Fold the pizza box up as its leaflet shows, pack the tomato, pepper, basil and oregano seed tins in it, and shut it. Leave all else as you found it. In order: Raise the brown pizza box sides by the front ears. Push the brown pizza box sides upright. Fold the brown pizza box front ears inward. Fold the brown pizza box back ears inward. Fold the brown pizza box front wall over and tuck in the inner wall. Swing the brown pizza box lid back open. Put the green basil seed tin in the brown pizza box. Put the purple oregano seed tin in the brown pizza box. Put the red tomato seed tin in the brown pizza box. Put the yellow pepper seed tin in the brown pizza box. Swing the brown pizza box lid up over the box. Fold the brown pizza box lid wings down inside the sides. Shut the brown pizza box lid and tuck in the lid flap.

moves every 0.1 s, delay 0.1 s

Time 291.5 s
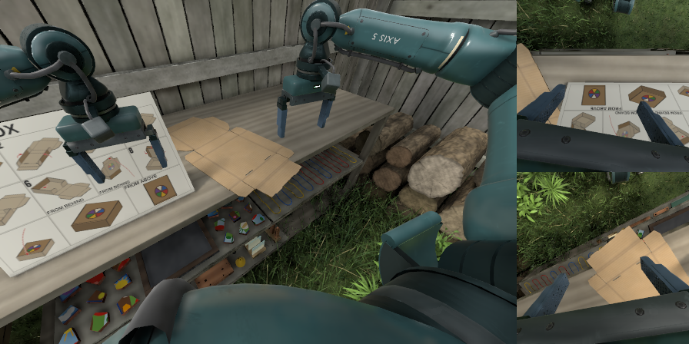C543 R531561353500600500408500461110e596518317 L437568321500600500408500461110e392525262

hold
R500498500 L500498500
R500493500e500493500 L500493500e500493500
R500486500e500485500 L500486500e500486500
R500479500e500479500 L500479500e500479500
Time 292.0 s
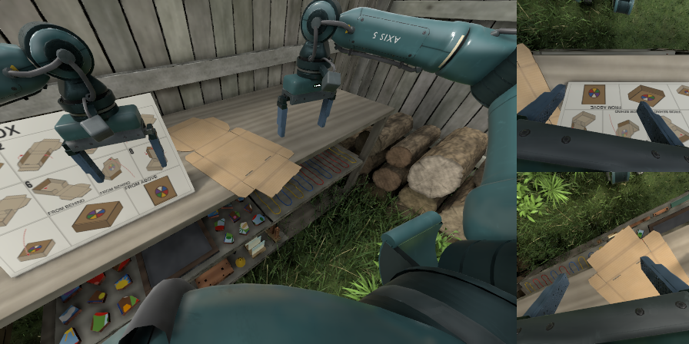C543 R531561353500600500408500461110e596519317 L437567321500600500408500461110e392526262

R500475500e499478500 L500475500e500477500
R500474500e499478500 L500475500e501477500
R500479500e500480500 L500479500e500480500
R500479500e500479500 L500479500e500479500
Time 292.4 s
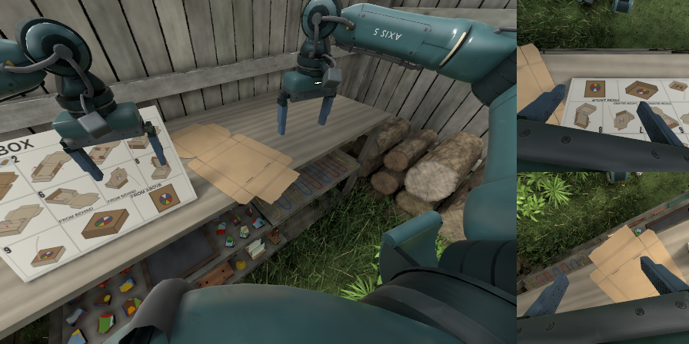C543 R531559353500600500408500461110e596518317 L437566321500600500408500461110e392526262

R500479500e500478500 L500478500e500478500
R500479500e500479500 L500479500e500479500
R500480500e500480500 L500480500e500480500
R500480500e500480500 L500480500e500480500
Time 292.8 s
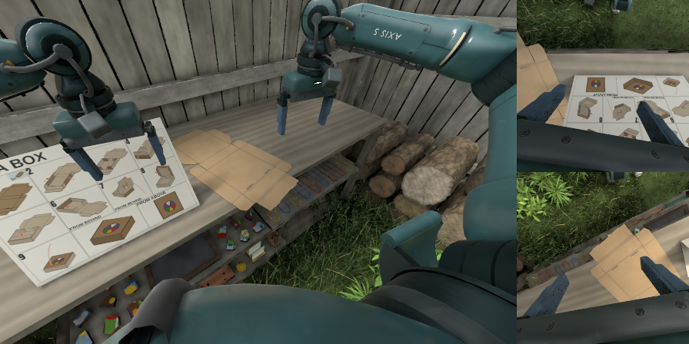C543 R531560353500600500408500461110e596518317 L437566321500600500408500461110e392526262

R500481500e500480500 L500481500e500480500
R500480500e500480500 L500480500e500480500
R500481500e500481500 L500481500e500481500
R500481500e500481500 L500481500e500481500
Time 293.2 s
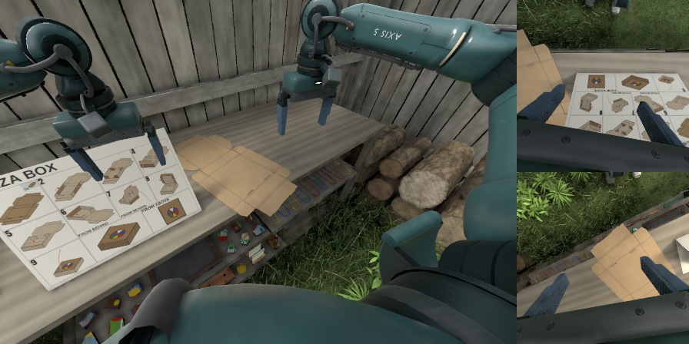C543 R531560353500600500408500461110e596518317 L437566321500600500408500461110e392526262

R500484500e501481500 L500484500e500482500
R500489500e501485500 L500489500e499486500
hold
hold
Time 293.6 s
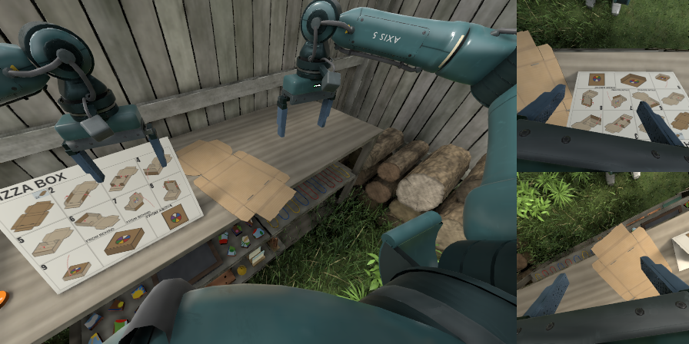C543 R531561353500600500408500461110e596518317 L437568321500600500408500461110e392526262

hold
hold
hold
hold
B501498501
